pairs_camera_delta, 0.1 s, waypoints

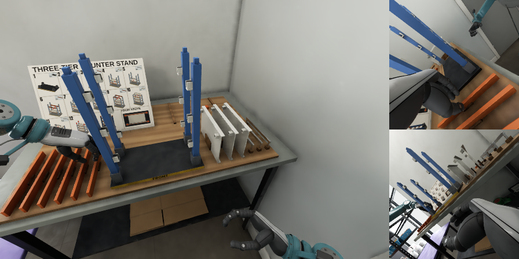R 96 269 418, -98 11 -18, -21 -58 79, 37, tips 16 21 124, 21 73 125, 4 73 125. L -339 92 512, 2 69 72, -94 25 -22, 18, tips 15 -30 125, 21 -64 125, 4 -64 125. Base. Head -16 38. Camera 1278, 0 -79 -61

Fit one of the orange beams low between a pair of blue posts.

R: position x=+0 y=+1 z=+0 rotation rx=+0.1 ry=-0.1 rz=+0.0 thumb thumb_x=+0 thumb_y=+1 thumb_z=+0 index index_x=+1 index_y=-1 index_z=+0 middle middle_x=+0 middle_y=+0 middle_z=+0 | L: position x=+3 y=+3 z=+15 rotation rx=-0.5 ry=+0.6 rz=+4.9 grip=+1 thumb thumb_x=+0 thumb_y=+0 thumb_z=+0 index index_x=+0 index_y=-1 index_z=+1 middle middle_x=+0 middle_y=+0 middle_z=+0 | base forward=+0 left=+0 turn_left=+0.0 | head pan=+0.4 tilt=+0.2
